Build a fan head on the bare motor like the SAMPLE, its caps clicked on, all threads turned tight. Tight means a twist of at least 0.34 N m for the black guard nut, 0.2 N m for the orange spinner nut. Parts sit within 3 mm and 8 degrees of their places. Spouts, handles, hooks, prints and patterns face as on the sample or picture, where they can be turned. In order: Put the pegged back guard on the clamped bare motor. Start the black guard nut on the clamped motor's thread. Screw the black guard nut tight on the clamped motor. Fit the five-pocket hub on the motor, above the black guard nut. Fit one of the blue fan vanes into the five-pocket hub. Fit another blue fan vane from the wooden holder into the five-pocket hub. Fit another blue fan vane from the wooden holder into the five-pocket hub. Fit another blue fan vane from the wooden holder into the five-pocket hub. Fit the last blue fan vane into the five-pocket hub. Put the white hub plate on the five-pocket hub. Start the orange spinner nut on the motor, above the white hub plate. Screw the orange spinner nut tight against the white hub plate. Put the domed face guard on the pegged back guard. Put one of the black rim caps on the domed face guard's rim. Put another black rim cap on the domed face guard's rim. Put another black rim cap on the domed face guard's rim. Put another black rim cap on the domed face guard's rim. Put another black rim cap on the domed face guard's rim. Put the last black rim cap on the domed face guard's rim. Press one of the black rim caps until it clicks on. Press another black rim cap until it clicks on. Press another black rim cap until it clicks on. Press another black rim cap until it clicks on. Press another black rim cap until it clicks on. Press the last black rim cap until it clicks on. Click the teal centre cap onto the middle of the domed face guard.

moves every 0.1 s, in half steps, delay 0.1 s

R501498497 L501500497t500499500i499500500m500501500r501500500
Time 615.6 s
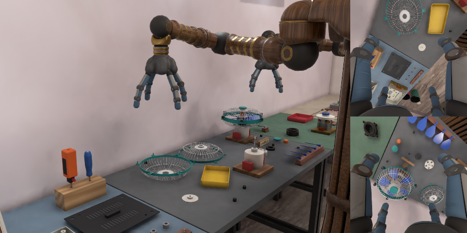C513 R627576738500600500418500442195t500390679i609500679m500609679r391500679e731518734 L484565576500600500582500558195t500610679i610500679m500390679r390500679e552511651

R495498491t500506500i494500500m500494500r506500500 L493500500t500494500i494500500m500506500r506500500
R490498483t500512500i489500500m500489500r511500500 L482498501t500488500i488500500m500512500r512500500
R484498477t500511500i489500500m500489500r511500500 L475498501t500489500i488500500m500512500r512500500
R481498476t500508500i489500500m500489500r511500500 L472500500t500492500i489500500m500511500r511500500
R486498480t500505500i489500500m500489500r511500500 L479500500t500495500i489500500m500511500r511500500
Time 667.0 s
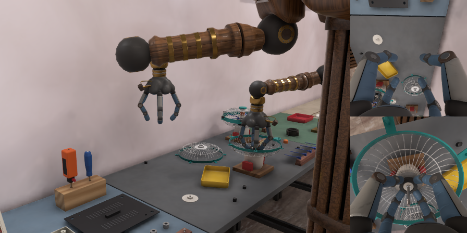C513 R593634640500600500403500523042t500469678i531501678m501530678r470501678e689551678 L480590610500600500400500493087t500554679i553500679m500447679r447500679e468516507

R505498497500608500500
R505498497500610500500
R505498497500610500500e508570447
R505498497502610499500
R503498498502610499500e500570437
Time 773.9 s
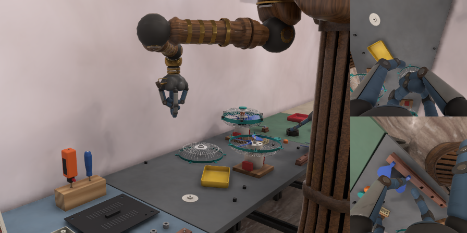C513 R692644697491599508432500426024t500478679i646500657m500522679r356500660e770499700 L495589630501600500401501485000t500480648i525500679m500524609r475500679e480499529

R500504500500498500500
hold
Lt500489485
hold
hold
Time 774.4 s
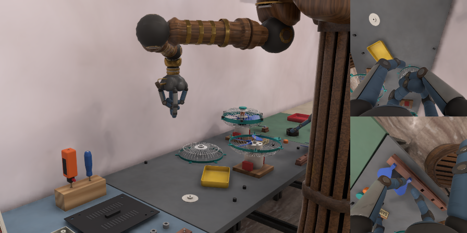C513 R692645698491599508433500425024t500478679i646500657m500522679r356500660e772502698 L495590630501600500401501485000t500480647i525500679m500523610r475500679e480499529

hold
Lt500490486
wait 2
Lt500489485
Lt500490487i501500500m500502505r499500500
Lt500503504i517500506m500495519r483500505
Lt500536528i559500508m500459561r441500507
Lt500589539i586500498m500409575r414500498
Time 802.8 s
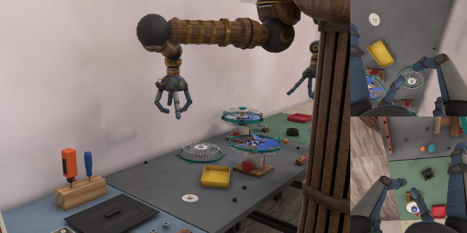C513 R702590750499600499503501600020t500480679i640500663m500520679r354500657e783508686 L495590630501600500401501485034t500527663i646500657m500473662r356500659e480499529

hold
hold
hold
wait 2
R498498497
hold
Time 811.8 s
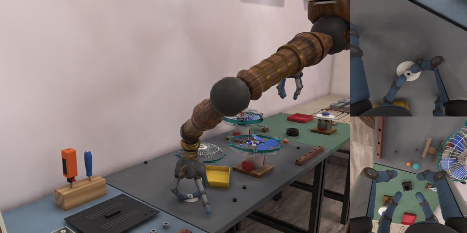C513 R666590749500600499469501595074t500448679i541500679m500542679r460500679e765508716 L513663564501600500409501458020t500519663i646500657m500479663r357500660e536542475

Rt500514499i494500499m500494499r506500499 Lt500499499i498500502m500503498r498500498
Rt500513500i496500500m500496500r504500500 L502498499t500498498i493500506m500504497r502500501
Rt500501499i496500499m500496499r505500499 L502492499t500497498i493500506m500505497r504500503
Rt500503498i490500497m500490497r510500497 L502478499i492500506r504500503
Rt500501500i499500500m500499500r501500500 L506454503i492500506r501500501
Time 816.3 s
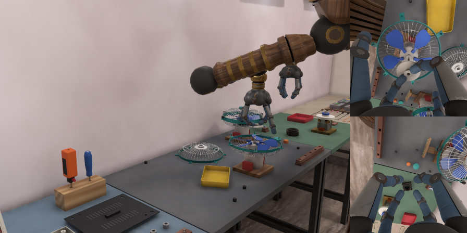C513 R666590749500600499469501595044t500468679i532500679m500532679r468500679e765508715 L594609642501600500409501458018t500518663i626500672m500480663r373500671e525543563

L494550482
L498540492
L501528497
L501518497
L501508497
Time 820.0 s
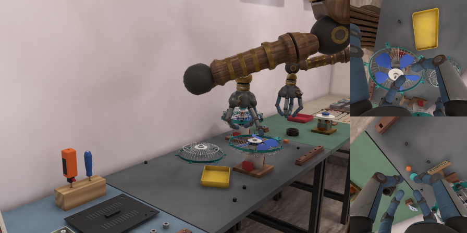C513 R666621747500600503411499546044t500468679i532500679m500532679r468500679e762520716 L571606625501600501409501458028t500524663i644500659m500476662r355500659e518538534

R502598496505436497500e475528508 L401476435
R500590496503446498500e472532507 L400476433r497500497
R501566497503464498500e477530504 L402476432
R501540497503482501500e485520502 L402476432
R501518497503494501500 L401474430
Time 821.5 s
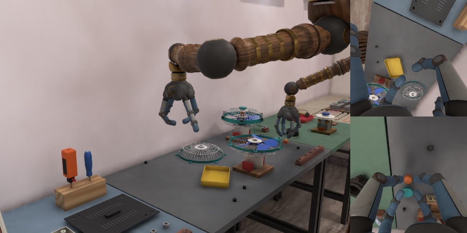C513 R666649747500600507400501491044t500468679i532500679m500532679r468500679e755529717 L501590580501600501409501458028t500524663i646500657m500476662r356500660e526517478

hold
L502500499
hold
R500498500
hold
R502498499
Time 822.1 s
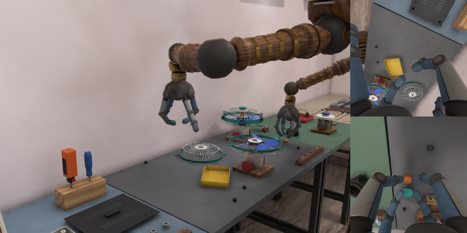C513 R666649747500600507400501491044t500468679i532500679m500532679r468500679e755529717 L501590580501600500409501458028t500524663i646500657m500476662r356500660e526517479

hold
hold
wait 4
R503510501 Lt500506500m500494501
R503522501 Lt500509500m500491501
R501534502
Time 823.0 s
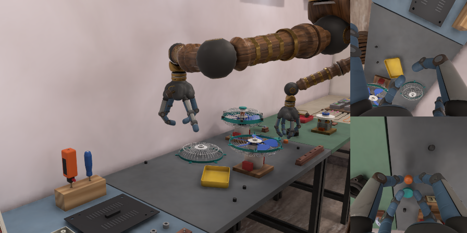C513 R667651747500600507400501491044t500468679i532500679m500532679r468500679e755530717 L501590580501600500409501458034t500527663i646500657m500473663r356500660e526517479

R502540503
R501534502
R503522501
R501510497
hold
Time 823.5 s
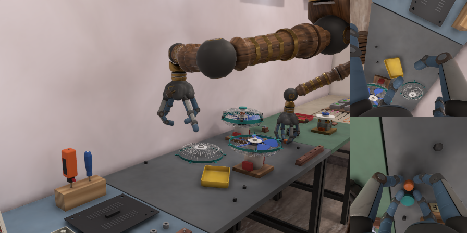C513 R667659748500600506400501491044t500468679i532500679m500532679r468500679e753536716 L501590580501600500409501458046t500533663i646500657m500467663r356500660e526517479

hold
hold
Rt500506500i495500500m500495500r505500500
hold
Rt500506500i495500500m500495500r506500500
Rt500506500i495500500m500495500r506500500
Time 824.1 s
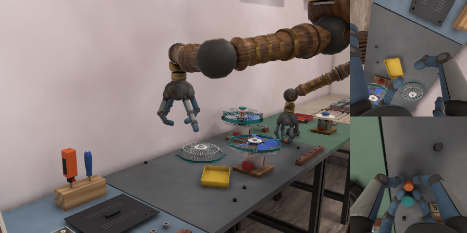C513 R667659748500600507400501491035t500473679i528500679m500528679r472500679e753536716 L501590580501600500409501458046t500533663i646500657m500467663r356500660e526517479

R502498499t500506500i495500500m500495500r506500500
Rt500506500i494500500m500495500r506500500
Rt500501500i494500500m500497500r506500500
Rt500502499i498500499m500497499r503500499
Rt500508495i490500494m500488494r511500493
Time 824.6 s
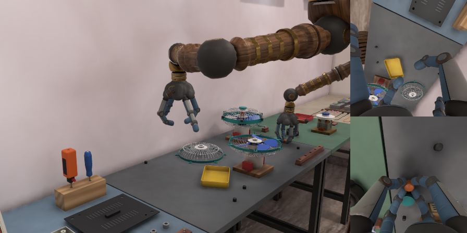C513 R667659748500600507400501491026t500478680i523500680m500524680r478500681e753536716 L501590580501600500409501458046t500533663i646500657m500467663r356500660e526517479

Rt500515492i481500489m500480489r520500488
Rt500517490i476500486m500475485r524500485
Rt500516491
R502494499m499477487
R502486499r522499488
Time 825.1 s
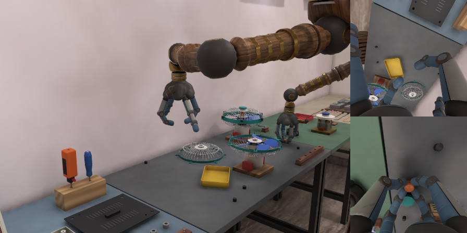C513 R667659748500600507400501491022t500481678i522500679m501522678r480501678e753536716 L501590580501600500409501458046t500533663i646500657m500467663r356500660e526517479

R494474490500492500500
R483460471499478498500
R467450448498458497500e477454525
R453446428498440497500e461448532
R446450416497430495500e450452534
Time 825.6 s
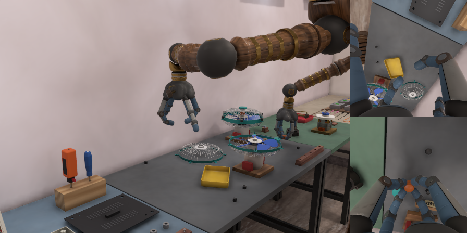C513 R661650740500600506405502468022t500481678i521500678m501522678r480501678e752529719 L501590580501600500409501458046t500533663i646500657m500467663r356500660e526517479

R444454412497426495500e443454533
R442458413495424496500
R443460415495426496500
R445460414496426498500
R444460412496426498500
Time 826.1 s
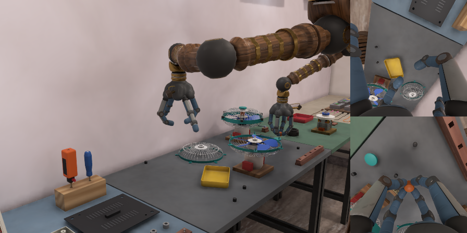C513 R646638717501600504448504414022t500481678i521500678m501522678r480501678e737517727 L501590580501600500409501458046t500533663i646500657m500467663r356500660e526517479

R445460414495426499500e411460522
R443460415495426499500
R443458415496426500500i477501486m498477487r522498487
R443458415496426500500
R445460414496426500500
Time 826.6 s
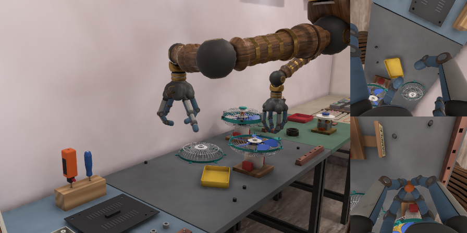C513 R628626691500600501524501403022t500481678i521500678m500522678r480500678e709505733 L501590580501600500409501458046t500533663i646500657m500467663r356500660e526517479

R445460414496426500500
R445460414496428500500e395470492
R443460415496428500500e395468487
R445460414494426501500e401476482
R445460414495426503500e405480477
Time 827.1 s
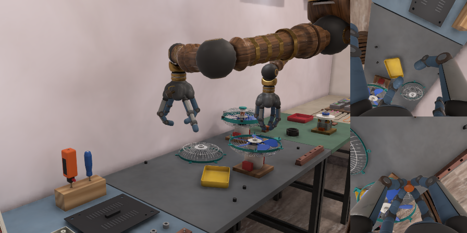C513 R612615668501600497581498442022t500481678i521500678m500522678r480500678e681497731 L501590580501600500409501458046t500533663i646500657m500467663r356500660e526517478

R446460416495426503500e409478475
R446462416495426503500e411482471
R448468419495428503500e416492468
R451476424495434503500e422496467
R463488441496448505500e438502469
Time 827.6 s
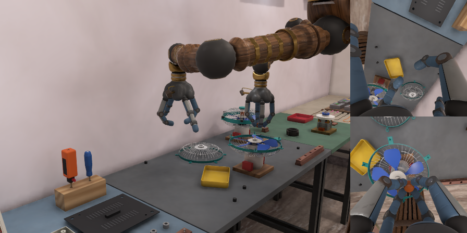C513 R598607647502600495600498501022t500481678i521500678m500522678r480500678e661493724 L501590580501600500409501458046t500533663i646500657m500467663r356500660e526517478

R477502460498466504500
R492510479497482502500
hold
hold
R503498501
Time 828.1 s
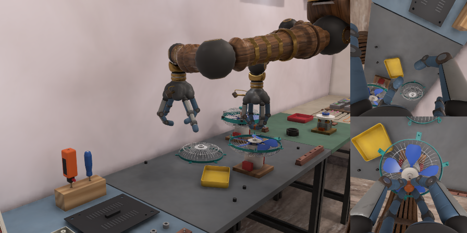C513 R593607639501600493597500523022t500481678i521500678m500522678r480500678e651494719 L501590580501600500409501458046t500533663i646500657m500467663r356500660e526517479

hold
hold
hold
hold
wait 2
Rt500515492m500477487r522500488
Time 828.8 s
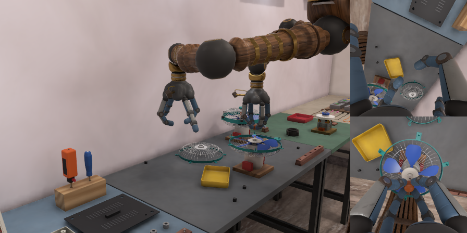C513 R593607639501600493597500523022t500481678i521500678m500522678r480500678e651494719 L501590580501600500409501458046t500533663i646500657m500467663r356500660e526517478

L505496501
hold
hold
hold
R503502501501492502500
R503506501503482501500
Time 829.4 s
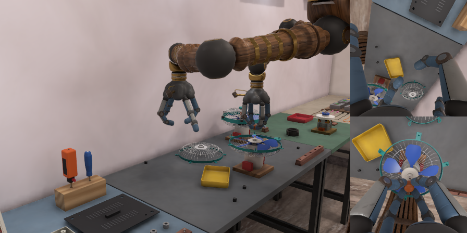C513 R593607639501600493597500523022t500481678i521500678m500522678r480500678e651494719 L501590580501600500409501458046t500533663i646500657m500467663r356500660e526517479

R503510498504470502500
R503512498504462502500
R503514498504456502500e477494485
R503516498505458501500e479498487
R502522499503470501500e481512488
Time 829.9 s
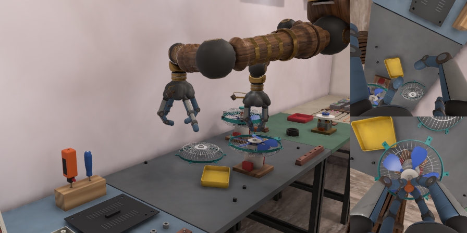C513 R593610639501600496586501551022t500481678i521500678m500522678r480500678e647494717 L501590580501600500409501458046t500533663i646500657m500467663r356500660e526516479

R504528500500482500500
R503524501501492502500
R503522501
R504518500
R504514500500500500500
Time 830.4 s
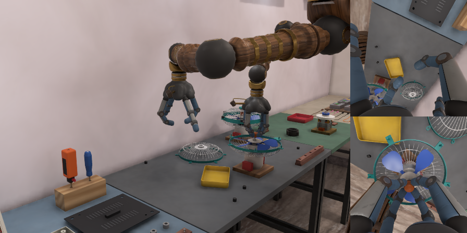C513 R593617639501600498577500564022t500481678i521500678m500522678r480500678e644497716 L501590580501600500409501458046t500533663i646500657m500467663r356500660e526517479

R503508501
hold
hold
hold
R503504501500532500500
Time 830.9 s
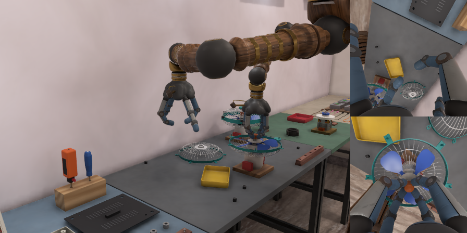C513 R593618639501600498577500564021t500481678i521500678m500522678r480500678e644498716 L501590580501600500409501458046t500533663i646500657m500467663r356500660e526517479

R503504501500566500500e509522507
R504504500500586500500
R504504500500596500500
R503504498500598500500e518540510
R503504498500598500500
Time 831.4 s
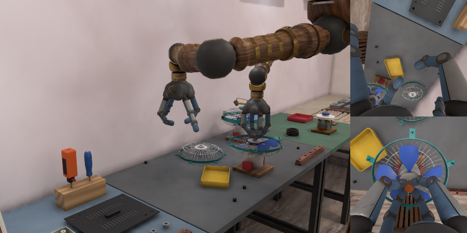C513 R593619639500600498600500492021t500481678i521500678m501522678r480501678e648506718 L501590580501600500409501458046t500533663i646500657m500467663r356500660e526517479

R503504498500598500500m498477487r521498488e516538507
R505504497500598500500
R505504497500598500500
R505504497500598500500e515546503
R504504495500598500500
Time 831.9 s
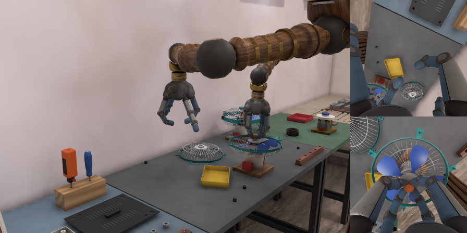C513 R593619640498600499562500421021t500481678i521499678m500522678r480500678e653514720 L501590580501600500409501458046t500533663i646500657m500467663r356500660e526517479

R502504496500598500500
R502504496500598500500e512548497
R502504496498600501500
R502504496498602501500
R501504495500602500500e511552491
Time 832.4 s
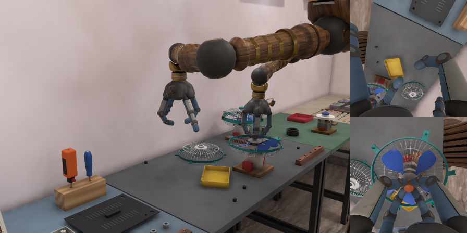C513 R593619640498600501465500406021t500480679i521499678m500521678r480500678e658529719 L501590580501600500409501458046t500533663i646500657m500467663r356500660e526517479

R501504495500602500500
R500504496500602500500
R501504497498604501500
R501504497498604501500e518558483
R501504497499604503500
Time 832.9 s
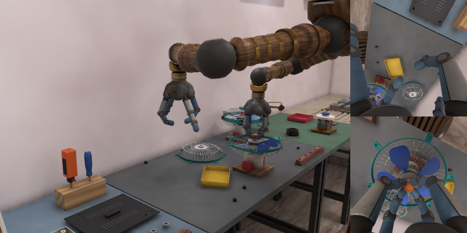C513 R593619640500600502406501466021t500480679i521499678m500521678r480499678e661541717 L501590580501600500409501458046t500533663i646500657m500467663r356500660e526517479

R501504497501606502500
R501504497500608500500e517566474
R499504498498608501500
R499504498499608503500
R501504497501608502500e520564463
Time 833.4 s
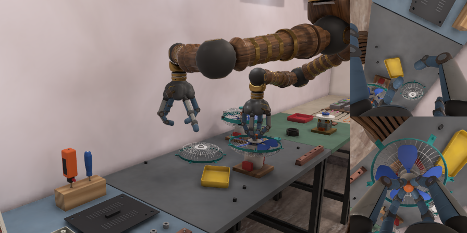C513 R593619639502600501420501560021t500480679i521499678m499521678r479499678e666558710 L501590580501600500409501458046t500533663i646500657m500467663r356500660e526517479

R502504499501608502500
R500504500501610502500e522566455
R500504500500612500500
R502504499500614500500e520568444
R502504499501602502500i479500488m500478488r522500487e513538467
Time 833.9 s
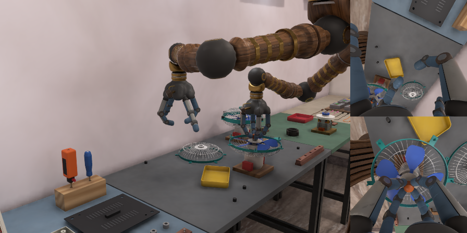C513 R593619639503600499521501598021t500481678i521500678m499521678r480499678e674580696 L501590580501600500409501458046t500533663i646500657m500467663r356500660e526517479

R502504499501582502500e507516484
R503504501501554502500
R503504501500524500500
hold
hold
